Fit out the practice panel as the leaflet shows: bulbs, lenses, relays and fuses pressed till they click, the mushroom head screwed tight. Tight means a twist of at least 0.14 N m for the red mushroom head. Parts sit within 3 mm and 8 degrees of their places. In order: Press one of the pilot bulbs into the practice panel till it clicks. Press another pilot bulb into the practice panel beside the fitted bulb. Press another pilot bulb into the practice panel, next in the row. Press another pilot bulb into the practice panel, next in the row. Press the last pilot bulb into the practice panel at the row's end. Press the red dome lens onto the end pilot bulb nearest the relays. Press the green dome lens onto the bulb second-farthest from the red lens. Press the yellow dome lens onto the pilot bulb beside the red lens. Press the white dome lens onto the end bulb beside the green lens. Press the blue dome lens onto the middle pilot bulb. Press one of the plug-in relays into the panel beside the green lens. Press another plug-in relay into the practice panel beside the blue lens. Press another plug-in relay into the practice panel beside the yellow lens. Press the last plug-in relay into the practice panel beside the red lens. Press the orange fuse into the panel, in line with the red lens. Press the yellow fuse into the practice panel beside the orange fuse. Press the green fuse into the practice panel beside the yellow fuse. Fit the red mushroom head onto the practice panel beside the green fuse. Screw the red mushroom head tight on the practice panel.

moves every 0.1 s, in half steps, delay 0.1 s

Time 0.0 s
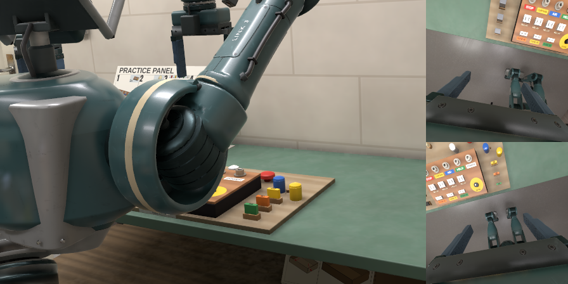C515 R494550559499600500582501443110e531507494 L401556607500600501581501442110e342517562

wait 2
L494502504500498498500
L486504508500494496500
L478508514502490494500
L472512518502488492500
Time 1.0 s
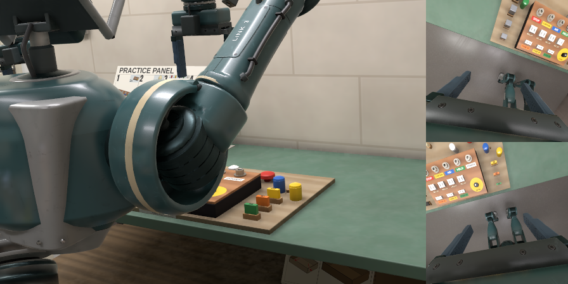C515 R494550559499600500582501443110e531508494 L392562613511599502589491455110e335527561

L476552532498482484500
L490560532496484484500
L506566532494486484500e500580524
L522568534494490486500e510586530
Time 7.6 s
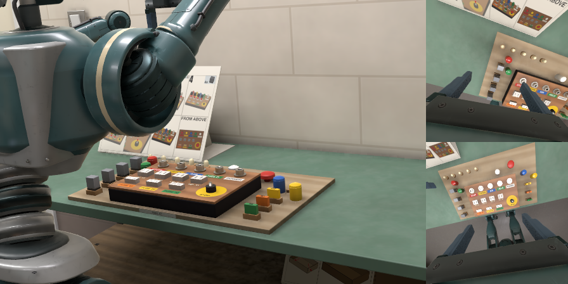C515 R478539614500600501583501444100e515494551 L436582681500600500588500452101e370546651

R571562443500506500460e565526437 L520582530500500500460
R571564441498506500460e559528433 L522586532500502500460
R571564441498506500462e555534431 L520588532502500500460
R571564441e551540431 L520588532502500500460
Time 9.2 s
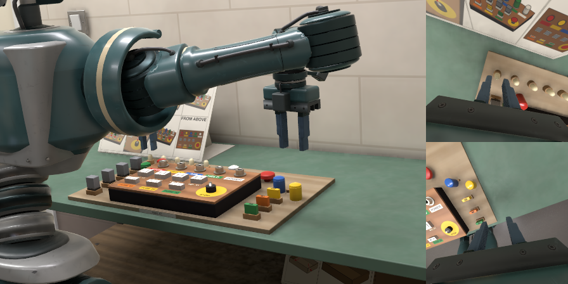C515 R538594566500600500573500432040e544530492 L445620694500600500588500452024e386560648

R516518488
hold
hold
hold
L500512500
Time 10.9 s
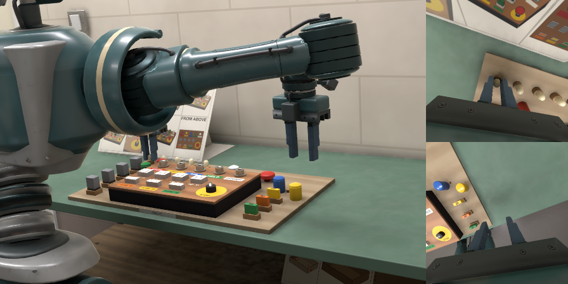C515 R541597563500600500573500431040e544533489 L445629694500600500588500452016e388564647

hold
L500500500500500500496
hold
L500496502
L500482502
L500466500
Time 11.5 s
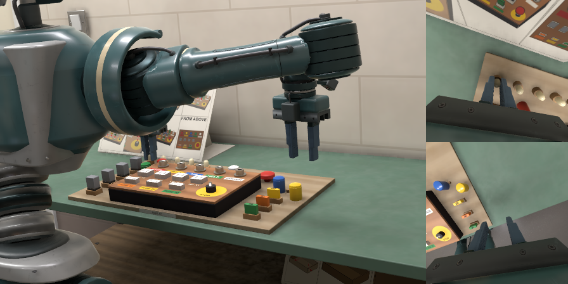C515 R541597563500600500573500431040e544533489 L445628695500600500588500453013e388564647

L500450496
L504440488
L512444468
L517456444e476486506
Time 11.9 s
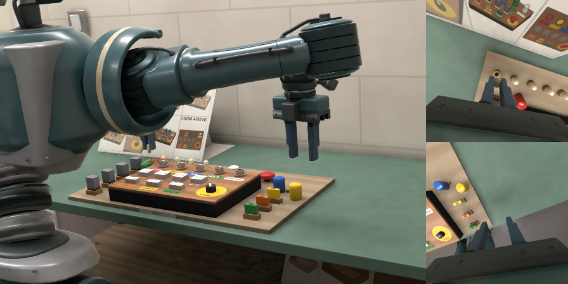C515 R541597563500600500573500431040e544533489 L446619694500600500588500452013e386560648

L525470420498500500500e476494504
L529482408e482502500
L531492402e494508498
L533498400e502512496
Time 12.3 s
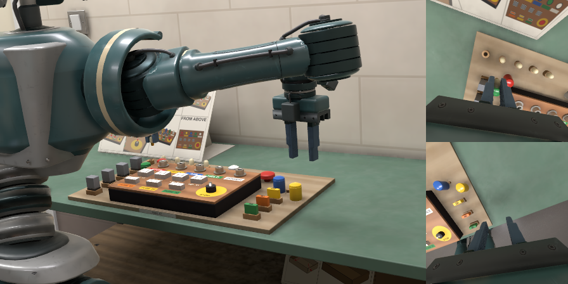C515 R541597563500600500573500431040e544533489 L451611678500600500588500452013e381559649

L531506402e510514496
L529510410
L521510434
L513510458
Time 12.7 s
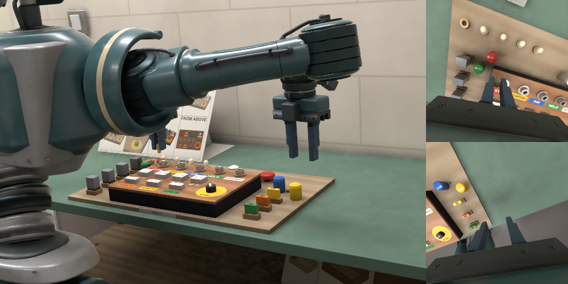C515 R541597563500600500573500431040e544533489 L457612658500600500588500452013e383562649

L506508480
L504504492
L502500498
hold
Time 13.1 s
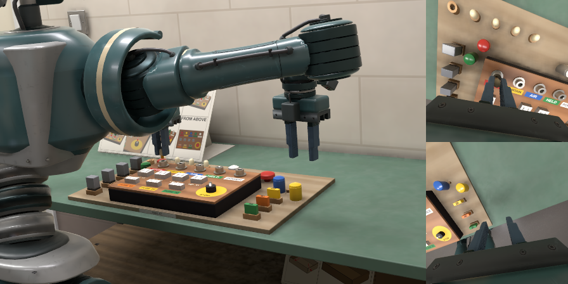C515 R541597563500600500573500431040e544533489 L459613652500600500588500452013e385563648

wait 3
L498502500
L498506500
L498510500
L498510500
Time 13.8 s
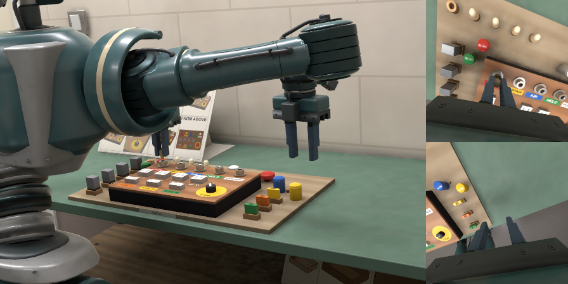C515 R541597563500600500573500431040e544533489 L459614652500600500588500452013e384563648

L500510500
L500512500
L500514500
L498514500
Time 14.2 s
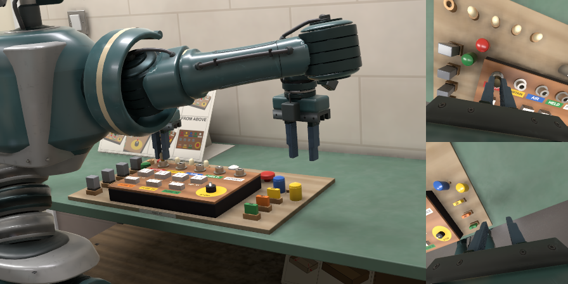C515 R541597563500600500573500431040e544533489 L459616652500600500588500452013e384564648

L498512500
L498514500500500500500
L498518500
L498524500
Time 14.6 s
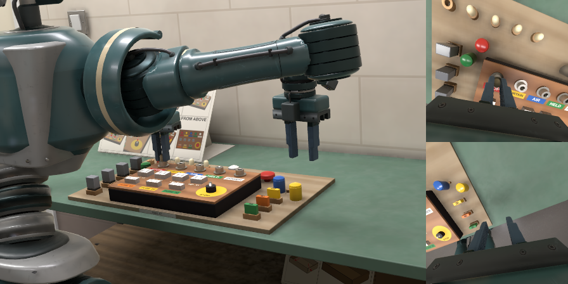C515 R541597563500600500573500431040e544533489 L459617652501600500588500452013e384565648

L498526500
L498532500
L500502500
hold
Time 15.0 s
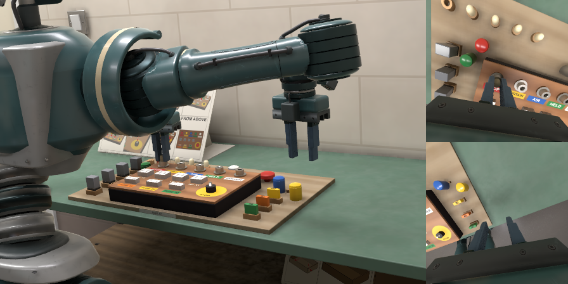C515 R541597563500600500573500431040e544533489 L459618652500600500588500452013e384565647

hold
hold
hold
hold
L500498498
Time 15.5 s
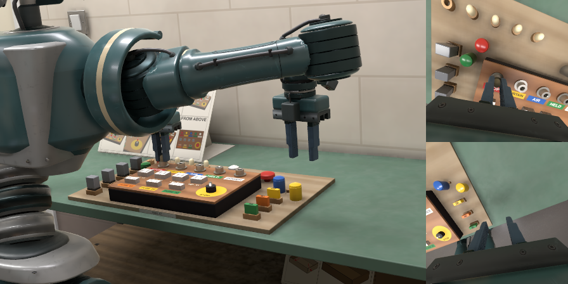C515 R541597563500600500573500431040e544533489 L459618652500600500588500452013e384565647

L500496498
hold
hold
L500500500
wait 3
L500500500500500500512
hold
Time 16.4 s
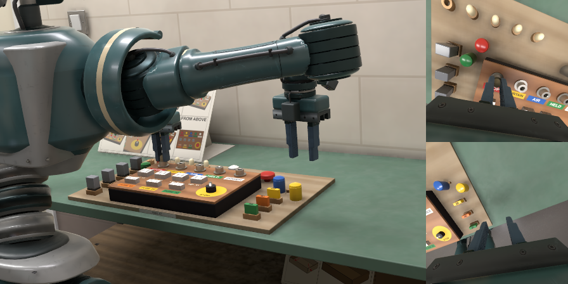C515 R541597563500600500573500431040e544533489 L459618652500600500588500452013e384565647

hold
hold
L500494500
L500478500
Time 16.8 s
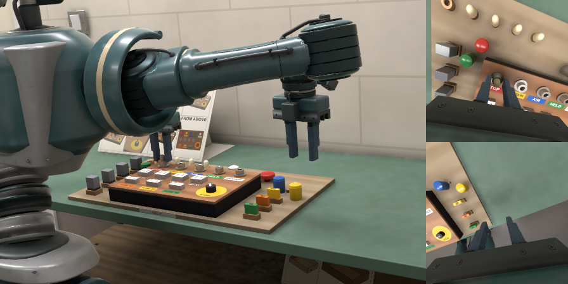C515 R541597563500600500573500431040e544533489 L459618652500600500588500452025e384565647

L500462500
L498454500
L498462508
L498480528
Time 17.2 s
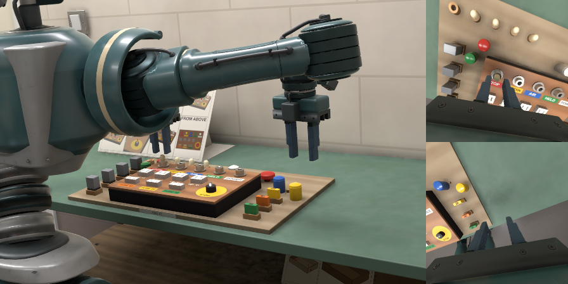C515 R541597563500600500573500431040e544533489 L459612652500600500588500452025e384563648

L495502552
L493518572
L493528584
L493534588
